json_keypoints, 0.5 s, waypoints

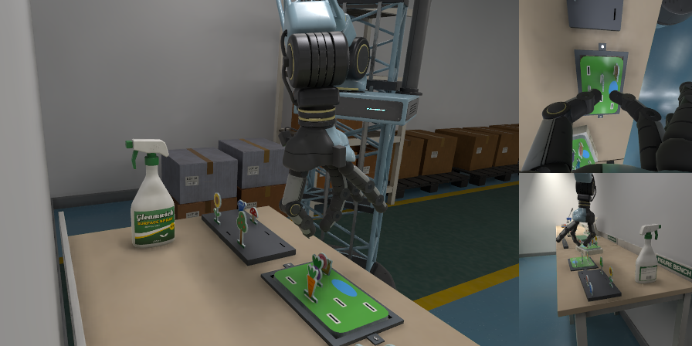R 752 182 131, -10 7 -99, -83 55 12, 13, tips 0 -19 175, 30 122 159, 0 17 178, -30 122 159. Camera 1365 375 396, -86 -44 -27, -47 88 5
{"arm": {"points": [763.9, 174.2, 250.3, 765.4, 173.1, 129.2, 738.4, 191.0, 133.1], "thumb": [0.0, -19.0, 175.5], "index": [30.3, 121.9, 159.0], "middle": [0.0, 16.9, 177.8], "ring": [-30.3, 121.8, 159.0]}}

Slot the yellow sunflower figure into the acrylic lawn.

{"arm": {"points": [724.9, 83.4, 363.3, 726.1, 82.2, 242.2, 698.6, 100.3, 246.3], "thumb": [0.0, -19.5, 175.6], "index": [30.3, 124.4, 157.8], "middle": [0.0, 17.3, 177.9], "ring": [-30.3, 124.3, 156.8]}}
